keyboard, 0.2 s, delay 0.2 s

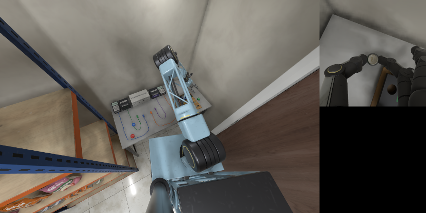R 345 953 878, 41 85 34, 69 -4 -73, 22, tips 0 -24 175, 30 98 175, 0 21 177, -30 103 173. Base. Camera 1826, 0 85 52, 100 0 0

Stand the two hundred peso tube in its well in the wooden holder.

> a6 r4 s34 q7 x15
